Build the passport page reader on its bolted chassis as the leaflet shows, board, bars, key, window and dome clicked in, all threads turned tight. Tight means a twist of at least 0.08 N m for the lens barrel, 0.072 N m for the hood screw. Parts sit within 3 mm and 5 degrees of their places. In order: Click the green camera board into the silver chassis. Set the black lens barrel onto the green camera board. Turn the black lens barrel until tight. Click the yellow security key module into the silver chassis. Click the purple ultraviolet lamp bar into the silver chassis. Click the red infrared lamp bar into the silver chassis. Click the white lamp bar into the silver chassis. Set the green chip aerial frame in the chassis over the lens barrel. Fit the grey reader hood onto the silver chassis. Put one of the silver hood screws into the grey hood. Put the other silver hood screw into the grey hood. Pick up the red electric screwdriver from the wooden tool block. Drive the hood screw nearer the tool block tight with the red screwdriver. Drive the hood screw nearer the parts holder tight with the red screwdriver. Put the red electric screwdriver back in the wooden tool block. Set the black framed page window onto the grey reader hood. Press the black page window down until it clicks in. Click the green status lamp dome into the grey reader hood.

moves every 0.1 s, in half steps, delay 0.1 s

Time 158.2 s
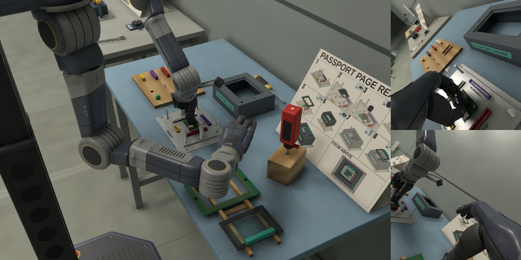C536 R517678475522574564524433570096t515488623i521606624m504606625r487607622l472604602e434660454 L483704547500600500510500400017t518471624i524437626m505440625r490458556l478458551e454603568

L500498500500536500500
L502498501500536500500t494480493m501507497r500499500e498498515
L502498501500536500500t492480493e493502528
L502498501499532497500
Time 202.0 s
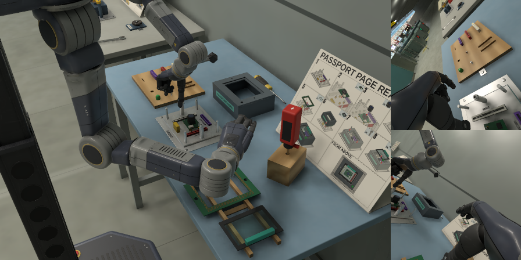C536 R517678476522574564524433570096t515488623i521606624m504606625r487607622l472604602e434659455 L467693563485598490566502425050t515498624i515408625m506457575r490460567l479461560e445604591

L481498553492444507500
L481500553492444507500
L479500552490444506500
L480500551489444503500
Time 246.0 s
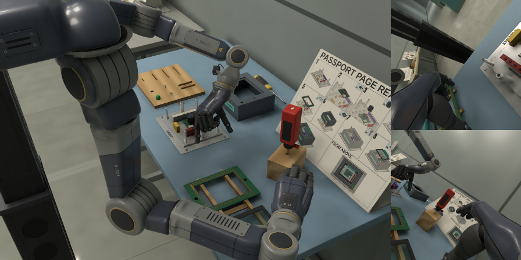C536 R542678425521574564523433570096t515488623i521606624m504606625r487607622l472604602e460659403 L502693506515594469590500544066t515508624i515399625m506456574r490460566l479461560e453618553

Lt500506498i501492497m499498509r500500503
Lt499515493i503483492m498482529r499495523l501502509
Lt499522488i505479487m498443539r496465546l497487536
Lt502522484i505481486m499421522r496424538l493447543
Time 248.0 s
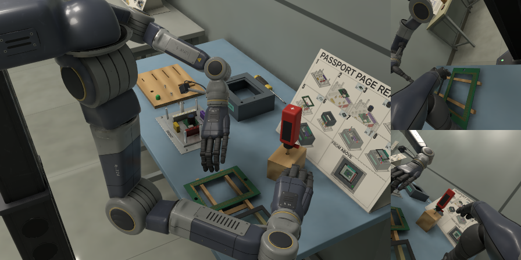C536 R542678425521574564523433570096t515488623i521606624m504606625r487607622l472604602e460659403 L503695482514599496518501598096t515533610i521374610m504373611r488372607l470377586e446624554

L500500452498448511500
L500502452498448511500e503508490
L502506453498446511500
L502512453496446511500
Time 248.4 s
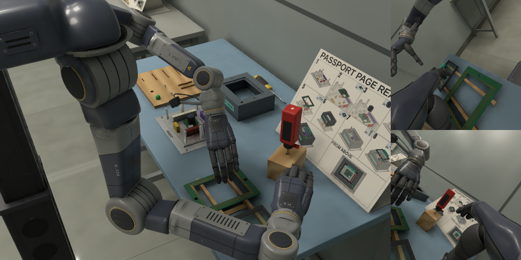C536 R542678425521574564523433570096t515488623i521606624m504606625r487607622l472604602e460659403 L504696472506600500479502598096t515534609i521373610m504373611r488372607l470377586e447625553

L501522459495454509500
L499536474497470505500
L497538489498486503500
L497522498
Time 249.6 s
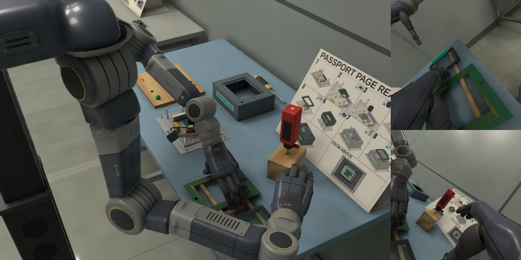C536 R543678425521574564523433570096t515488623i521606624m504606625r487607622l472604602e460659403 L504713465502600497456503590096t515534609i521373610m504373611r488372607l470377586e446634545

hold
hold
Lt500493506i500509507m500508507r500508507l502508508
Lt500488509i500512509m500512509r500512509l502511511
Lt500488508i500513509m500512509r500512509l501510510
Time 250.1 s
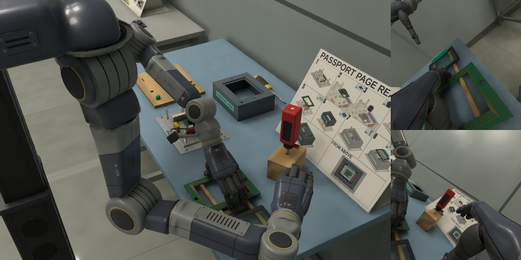C536 R542678425521574564523433570096t515488623i521606624m504606625r487607622l472604602e460659403 L504713465502600497456503590096t515529614i521379615m504379617r488379613l471384593e446634545

Lt501499502i500503502m500505503l500505504
Lt500498500i500503501m500500498r500501500
Lt500490504i500506502m500501498r500502501
Lt499485506i500508503m500502499
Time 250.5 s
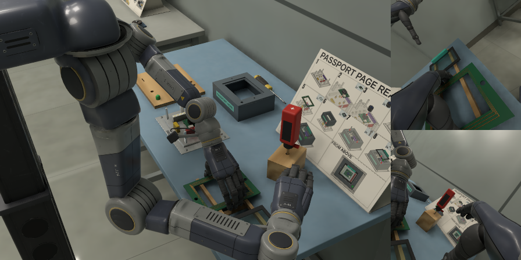C536 R542678425521574564523433570096t515488623i521606624m504606625r487607622l472604602e460659403 L504713465502600497456503590096t516527615i521381616m504381617r488382615l472389597e446634545

Lt499488505i500509503m500504501r500503501
Lt498485506i500515506m500510504r500505502l500503503
hold
Lr500504501
Lm500508503
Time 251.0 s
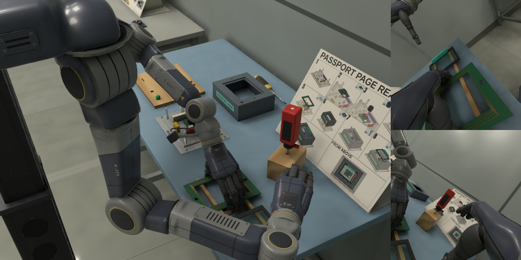C536 R542678425521574564523433570096t515488623i521606624m504606625r487607622l472604602e460659403 L504713465502600497456503590096t516525616i521382616m504382619r487382615l471392600e446634545

hold
Lt498486505r501502501
L497496501
L497488498
L495468509500504500500
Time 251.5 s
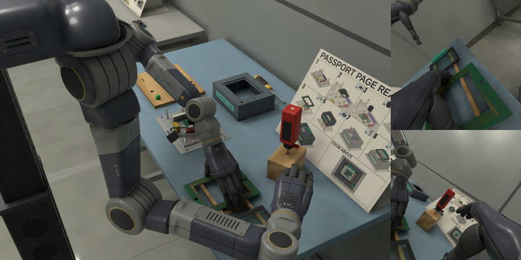C536 R543678425521574564523433570096t515488623i521606624m504606625r487607622l472604602e460659403 L504712465502600497456503590096t516524617i521381616m504381619r488381614l471392600e446633545

L492444526500512500500
L486442548500526500500t497488504i500515506m501510502r500504502
L480462571500538500500
L476480585500546500500
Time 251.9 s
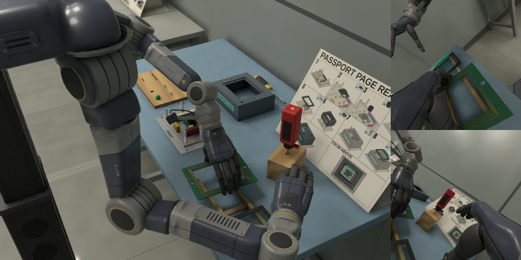C536 R542678425521574564523433570096t515488623i521606624m504606625r487607622l472604602e460659403 L502702475502600498472503596096t515524617i521381616m505381619r488381615l471392600e443628553

L476484590499550502500
L477486588499550502500
L477486588500548500500
L475486587500548500500
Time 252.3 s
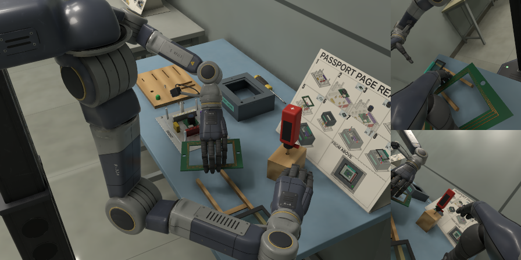C536 R542678425521574564523433570096t515488623i521606624m504606625r487607622l472604602e460659403 L496699494501600497509503600096t515524617i521381616m505381619r488381615l471392600e439624559

L476486590502548501500
L476486590502550501500
L476486590502550501500t497489504i499516507r501505502
L476488590500548500500
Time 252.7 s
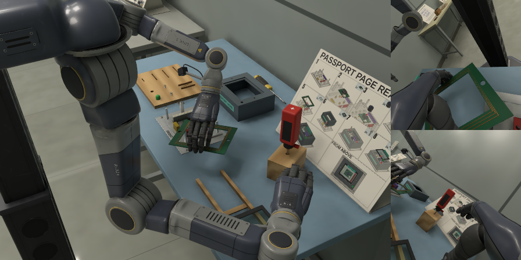C536 R542678425521574564523433570096t515488623i521606624m504606625r487607622l472604602e460659403 L491696513500600497544503590096t515524617i521381617m505381619r488381615l471392600e440618562

L476488590502548501500
L476486590502548501500
L476486590502548501500
L476490590502548501500
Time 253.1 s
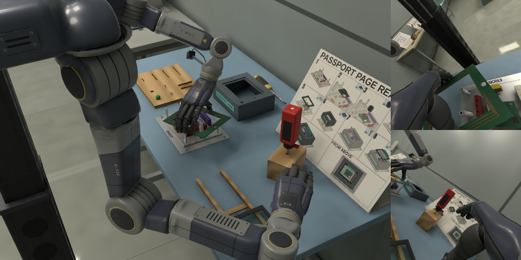C536 R542678425521574564523433570096t515488623i521606624m504606625r487607622l472604602e460659403 L486693533499600497573503568096t515524617i521381617m505381619r489381615l471392600e441612564

L475496587502548501500
L480510571502540501500
L488532541502524501500
L494536515502510501500t498490503m500509502r500505502
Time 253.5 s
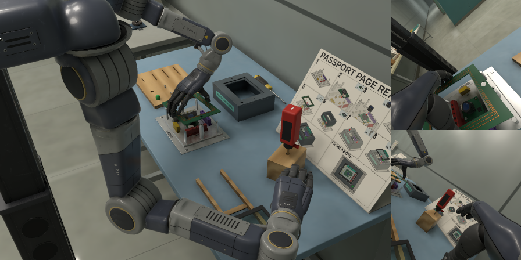C536 R542678425521574564523433570096t515488623i521606624m504606625r487607622l472604602e460659403 L482696548498600498589503546096t515524617i521381617m505381619r489381615l471392600e443610564

L498520503
hold
hold
hold
hold
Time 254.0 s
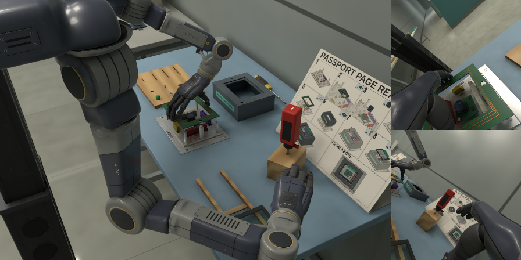C536 R542678425521574564523433570096t515488623i521606624m504606625r487607622l472604602e460659403 L482699548498600498589503545096t516523617i521381617m504381619r488381615l471392600e444611563

hold
L499498497
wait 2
Lt495491503i500516506m500510503r500506502
hold
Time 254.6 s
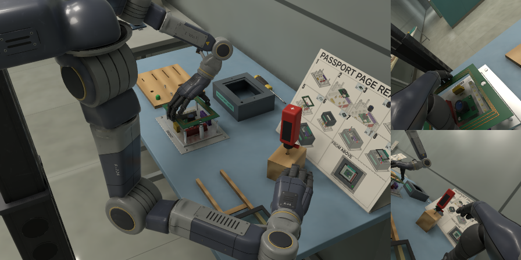C536 R542678425521574564523433570096t515488623i521606624m504606625r487607622l472604602e460659403 L482699548498600498589503545096t516523617i521381617m504381619r488381615l471392600e444611563

hold
L500502500503502502500
L500504500506502506500
L501504498506502506500
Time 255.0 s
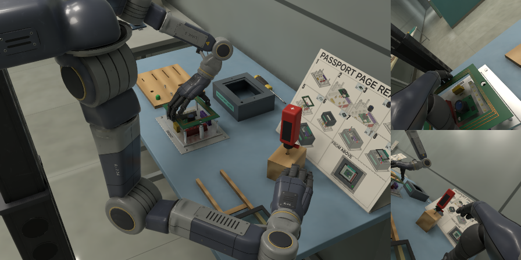C536 R542678425521574564523433570096t515488623i521606624m504606625r487607622l472604602e460659403 L482699548496600500590503544096t515524617i521381617m504381619r488381614l471392600e446612562

L500504500504500505500
L498502499503500502500
Lt497492503r500505502
hold
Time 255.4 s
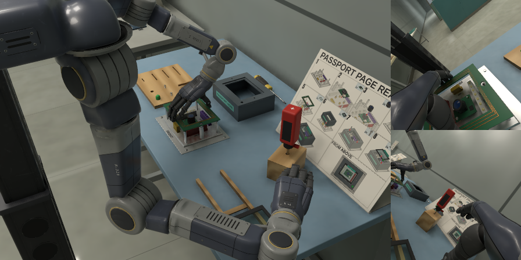C536 R543678425521574564523433570096t515488623i521606624m504606625r487607622l472604602e460659403 L483700548494600503590505544096t514524617i521381617m504381619r488381614l471392600e448612561

hold
hold
L499498502500498500500
hold
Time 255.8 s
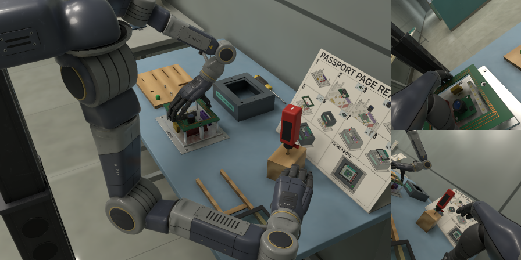C536 R542678425521574564523433570096t515488623i521606624m504606625r487607622l472604602e460659403 L483700549494600503590504544096t514524617i521382617m504382619r488381614l471392600e447612561

L498498499
hold
Lt498492502i499515505
hold
L497502498
L497506498
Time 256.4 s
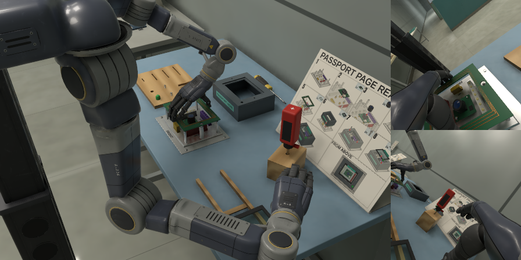C536 R542678425521574564523433570096t515488623i521606624m504606625r487607622l472604602e460659403 L483700549494600503589504545096t516523617i521381617m504381619r488381614l471392600e447612561

Li500516506r500506503
hold
hold
L498500499498502499500t495493502m501510502r501507503
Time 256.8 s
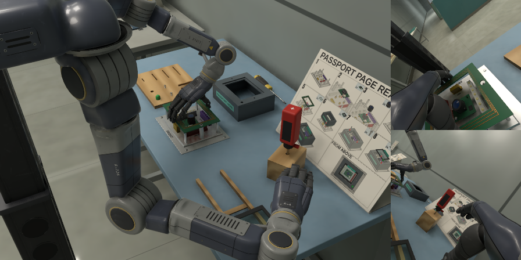C536 R542678425521574564523433570096t515488623i521606624m504606625r487607622l472604602e460659403 L483701549494600503589504545096t516523617i521381617m504381619r488381615l471392600e448612560

L500500500
L500498500500502500500
L497498501
L496498500
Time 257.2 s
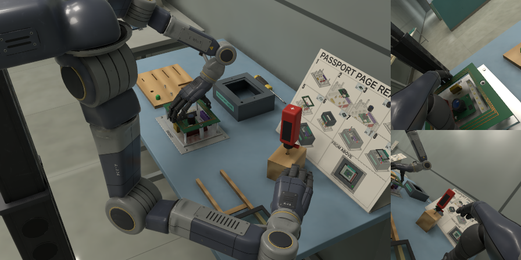C536 R542678425521574564523433570096t515488623i521606624m504606625r487607622l472604602e460659403 L483701549494600502590505543096t516523617i521381617m504381619r488381615l471392600e448613560

hold
L497498498
hold
L499498497
Li500517506r500508503
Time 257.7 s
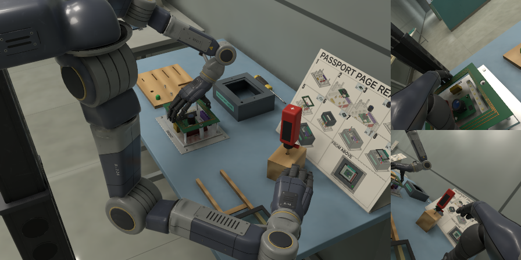C536 R542678425521574564523433570096t515488623i521606624m504606625r487607622l472604602e460659403 L483701549494600503590505543096t516523617i521381617m504381619r488382615l471392600e448612560

L498500499
hold
hold
hold
L497498501
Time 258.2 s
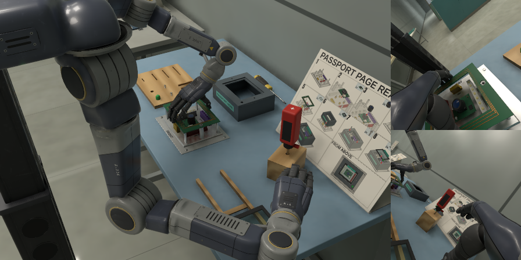C536 R542678425521574564523433570096t515488623i521606624m504606625r487607622l472604602e460659403 L483701548494600502590505543096t516523617i521381617m505381619r488382615l471392600e448613560

L499498502
hold
L497498501
L496498500
L495498497
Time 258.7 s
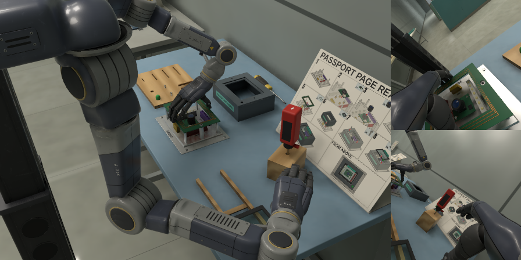C536 R542678425521574564523433570096t515488623i521606624m504606625r487607622l472604602e460659403 L483701549494600502590505543096t515523617i521381617m504381619r488382615l471392600e448612560

hold
L499500497
Lt494493502i500518506r501508503
hold
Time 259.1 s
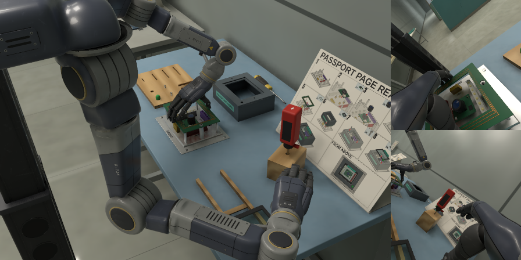C536 R542678425521574564523433570096t515488623i521606624m504606625r487607622l472604602e460659403 L483701548494600503590505543096t516523617i521381617m505381619r488382615l471392600e448613560

hold
L497498501
hold
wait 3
L499498502500498500500
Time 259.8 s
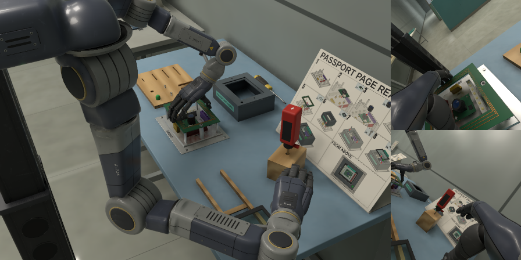C536 R542678425521574564523433570096t515488623i521606624m504606625r487607622l472604602e460659403 L483701549494600502590505543096t515524617i521382617m505381619r488382615l471392600e448613560

L497498501
Lt496492503i499518507
L496500500
L495498497
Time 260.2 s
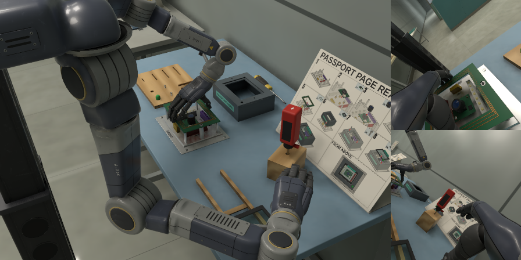C536 R542678425521574564523433570096t515488623i521606624m504606625r487607622l472604602e460659403 L483701549494600502590505544096t514525617i521382617m505382619r488382615l471392600e448613560

Lt498492502m500509502
L499498497
hold
L501500498
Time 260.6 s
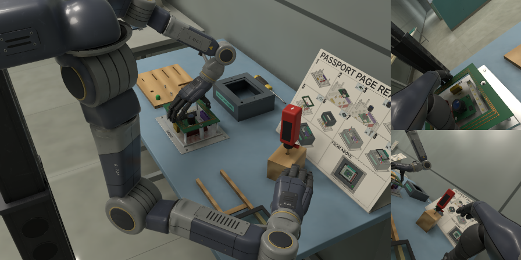C536 R542678425521574564523433570096t515488623i521606624m504606625r487607622l472604602e460659403 L483701548494600502590505544096t516524617i521382617m504382619r488382615l471392600e448613560

L500498500
L497498501
hold
hold
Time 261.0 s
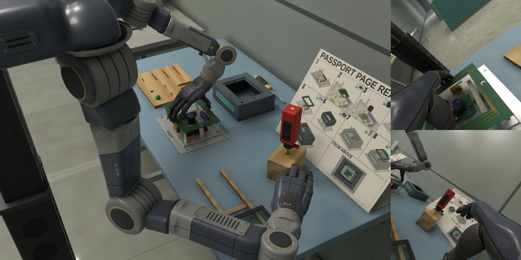C536 R542678425521574564523433570096t515488623i521606624m504606625r487607622l472604602e460659403 L483701549494600502590505544096t516524617i521382617m504382619r488382615l471392600e448613560

hold
L500498500t495492502i500518506
L500498500500502500500
hold
L496498500
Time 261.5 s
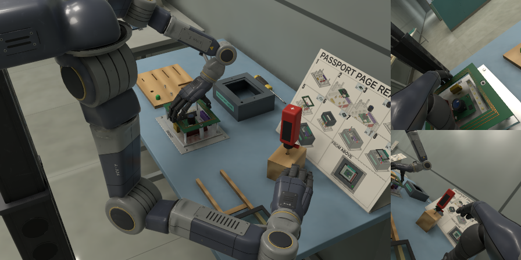C536 R542678425521574564523433570096t515488623i521606624m504606625r487607622l472604602e460659403 L483701549494600502590505543096t516523617i521382617m504381619r488382615l471392600e448613560

hold
L494500499
L497500498
L498498496
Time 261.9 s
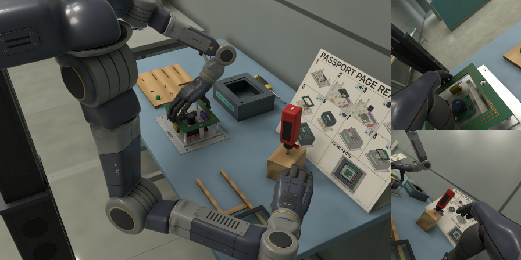C536 R542678425521574564523433570096t515488623i521606624m504606625r487607622l472604602e460659403 L482701549494600502590505543096t516523617i521382617m504381619r488382615l471392600e448613560

L499498497
L501498498
L500498500t494492503i500519507m501510503
L497498501
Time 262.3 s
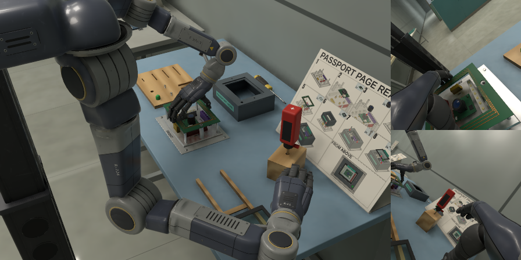C536 R542678425521574564523433570096t515488623i521606624m504606625r487607622l472604602e460659403 L483701548493600502590505543096t516524617i521382617m505381619r488382615l471392600e448613560

hold
hold
L497500501500498500500
L499500502
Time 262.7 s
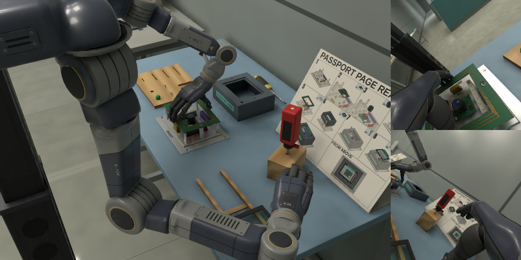C536 R542678425521574564523433570096t515488623i521606624m504606625r487607622l472604602e460659403 L483701549493600502590505544096t514525616i522383618m505382620r489382615l471392600e448613560

L497498501
L496498500t498491503i500517506m500508502
L494498499
hold
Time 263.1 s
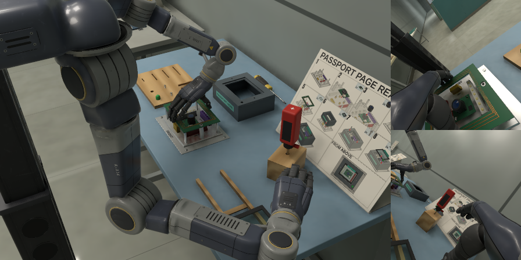C536 R542678425521574564523433570096t515488623i521606624m504606625r487607622l472604602e460659403 L482701549493600502590505544096t514525617i522383618m505382620r489383615l471392600e447613560

L497498498
L498500496
L500500496
L501498498
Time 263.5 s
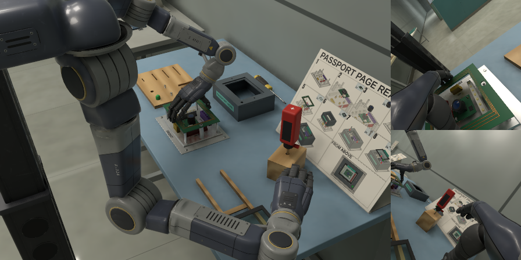C536 R542678425521574564523433570096t515488623i521606624m504606625r487607622l472604602e460659403 L482701548493600502590505544096t515525617i522383618m505382620r489383615l471392600e448613560

hold
L497498501
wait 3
L497500501501498498500
L497502501499498497500t498491503i499518506
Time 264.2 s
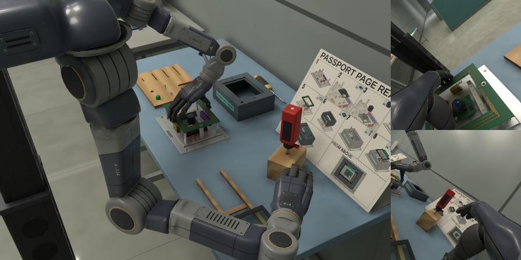C536 R542678425521574564523433570096t515488623i521606624m504606625r487607622l472604602e460659403 L482701549494600502589504545096t515525617i522383618m505382620r489383615l471392600e447613560

L498502499497500498500
hold
L498500499498500499500
L497500501497500498500
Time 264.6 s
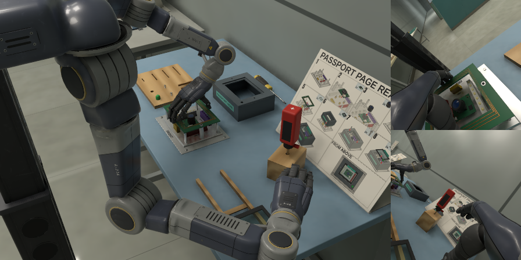C536 R542678425521574564523433570096t515488623i521606624m504606625r487607622l472604602e460659403 L483702548495600501590504544096t516525617i522383618m505382620r489383615l471392600e447613561

L497500501
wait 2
Lt497495502i500509504m500504501r500504502
Lt499500500i500500501m500500501r500500501
Lt501502499i500499499m500499499r500499499l500499499
Lt501503498i500498498m500498498r500498498l500497498
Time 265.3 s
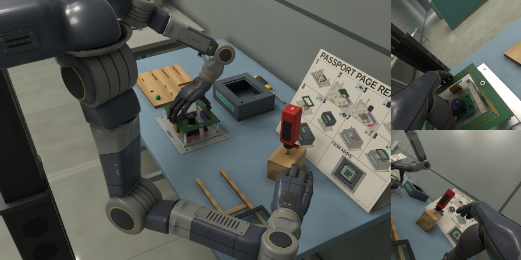C536 R542678425521574564523433570096t515488623i521606624m504606625r487607622l472604602e460659403 L483702549495600499590504544096t516526616i522380617m505380619r488381615l471392600e447613561

Lt500504497i500497497m500497496r500497497l500496497
Lt500506495i500493494m500493493r500493494l500490491
Lt499505496i500495496m500495495l500491492
Lt499502498i500498498r499497497
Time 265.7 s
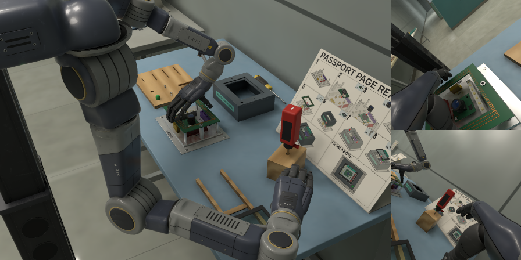C536 R542678425521574564523433570096t515488623i521606624m504606625r487607622l472604602e460659403 L482702549495600499590504544096t516532611i522374611m505374613r488375609l472384593e447613561

L498500499m499500500l499496496
Ll499497497
L498492499t500499500
L498478499
L498466499
